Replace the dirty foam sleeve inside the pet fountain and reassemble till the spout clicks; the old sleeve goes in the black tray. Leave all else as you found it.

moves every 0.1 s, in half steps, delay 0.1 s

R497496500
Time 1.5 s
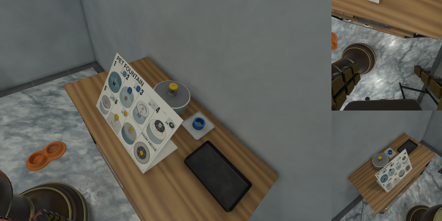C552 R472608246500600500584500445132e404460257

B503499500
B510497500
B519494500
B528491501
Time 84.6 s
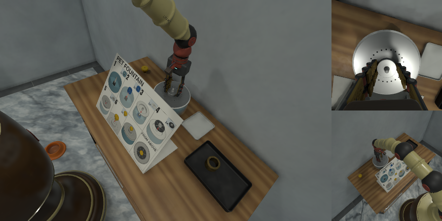C552 R528639397500600500584500446050e457510347

hold
hold
R496494498
R496492498
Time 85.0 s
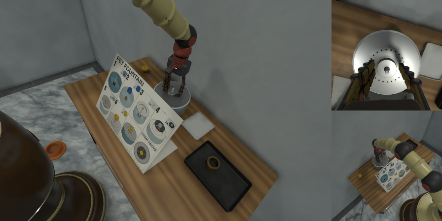C552 R528639397500600500584500446070e457510347

R497490497
R499476498
R496456501500500500495
R491426508
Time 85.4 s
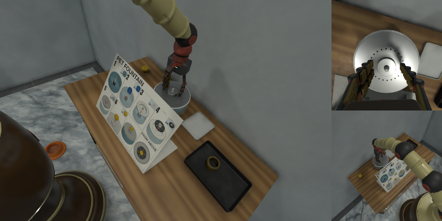C552 R528634397500600500584500446070e456507346

R481410518
R461410540
R439426561
R425450576
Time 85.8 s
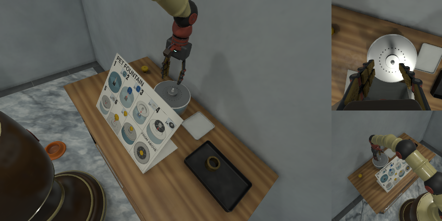C552 R521619404500600500584500446065e449497348

R423470583
R420492585
R424506587
R427520587
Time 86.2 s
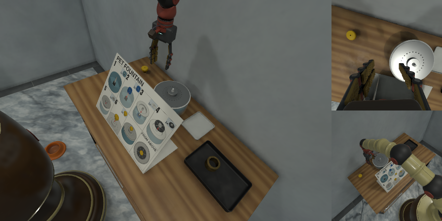C552 R504617425500600499584499446065e440496357

R432532588
R438546585
R447556586
R457566583
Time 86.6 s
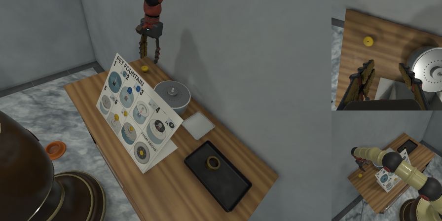C552 R492627443500600499584500446065e436506368

R466572578
R475580570
R484580562
R493572545
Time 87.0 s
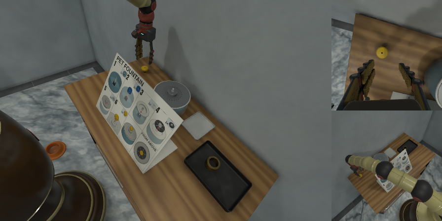C552 R487644458500600499584500446065e434527378

R499554527
R503528510
hold
hold
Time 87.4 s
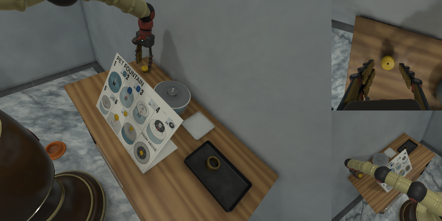C552 R488650461500600499584500446065e434537381

hold
R502516496
R503536497500500500460
R502546496500500500460
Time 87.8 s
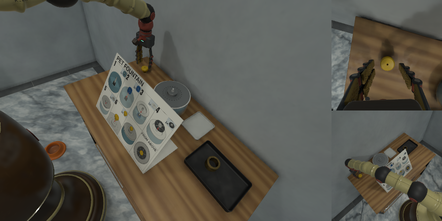C552 R488655461500600499584500446065e435540381

R502536496502500499460
R501518494
R498502494
R498494494500500500460
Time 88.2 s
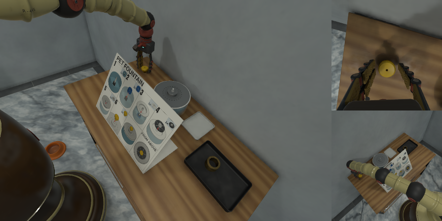C552 R488659461500600500584500446051e435544381

R499494496500500500460
R499498496500500500460
R499498496500500500490
R499498496500500500490
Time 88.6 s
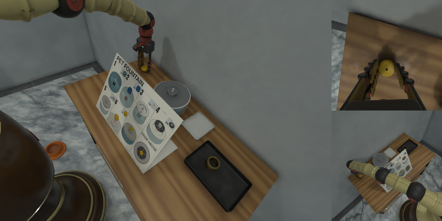C552 R488659461500600500584500446042e435544381

R499498496500500500490
hold
R498494494
R496472493
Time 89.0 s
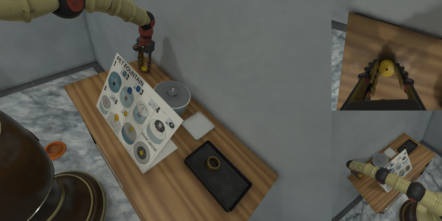C552 R488659461500600500584500446041e435544381

R497446487
R500416472
R502406449
R511402436
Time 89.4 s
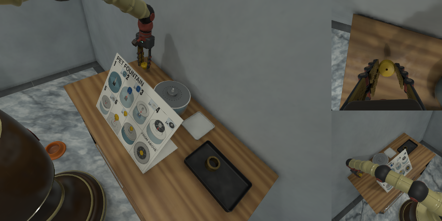C552 R488645456501600500584499446041e434526378

R519406429
R528414427
R537420425
R544426422
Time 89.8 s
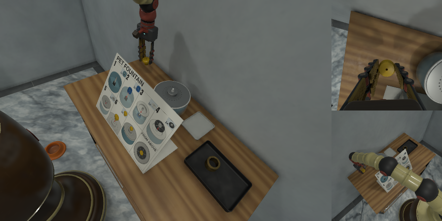C552 R494626439501600501584500446041e436507368

R549432418
R556440414
R562448415
R567460415
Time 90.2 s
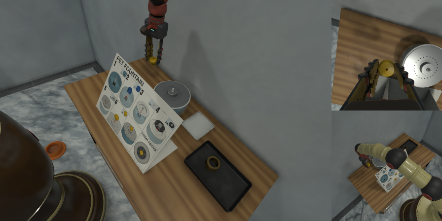C552 R505616424500600500584500446041e440496357

R569472414
R572488414
R570504415500500500500
R564528423
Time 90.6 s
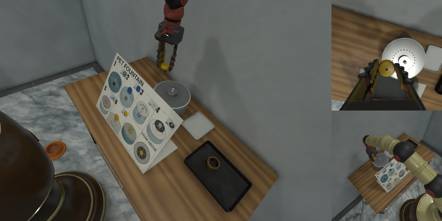C552 R521614405499600500584501446041e447494348

R554546434
R532554455
R515546474
R504524492
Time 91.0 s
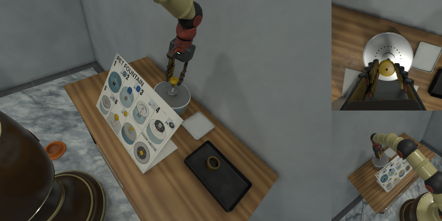C552 R528624397499600500584501446041e453501345

R497506497
hold
hold
hold
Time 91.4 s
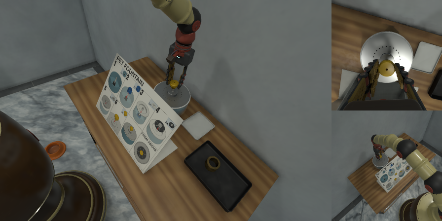C552 R528625397500600500584500446041e453501345

R498500501
R498504501
R497508500
R497508500
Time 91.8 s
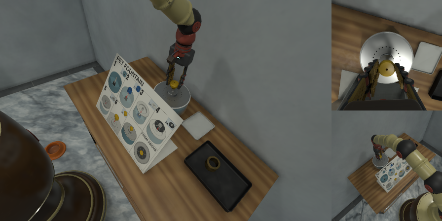C552 R528627397500600500584500446041e454502345

R496506498
R496506498
R496506498
R497506500
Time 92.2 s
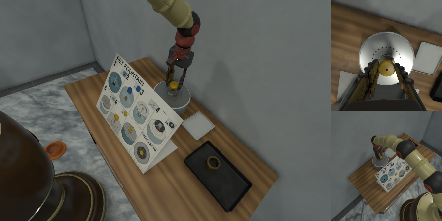C552 R528629397500600500584500446041e454504345

R497506500
R497508500
R496508498
R496506498
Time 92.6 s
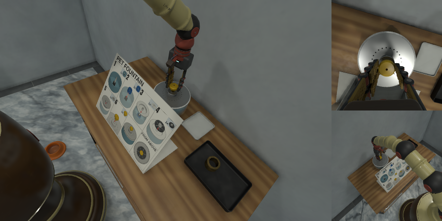C552 R528631397500600500584500446041e455505346

R497506497
hold
R497496500
hold
